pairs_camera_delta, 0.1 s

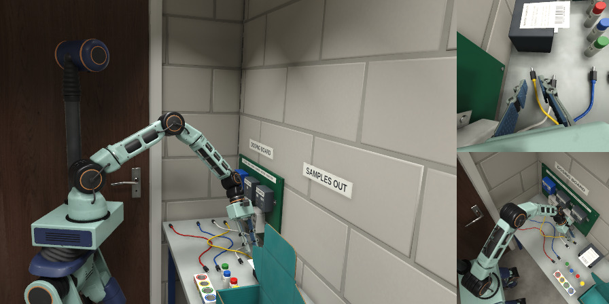R 92 382 1452, 28 93 -25, -79 8 -60, 31. Base. Camera 700, 4 -98 -19

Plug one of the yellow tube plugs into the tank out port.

position x=-1 y=-7 z=+2 rotation rx=+1.6 ry=+2.8 rz=+2.4 | base forward=+0 left=+0 turn_left=+0.0
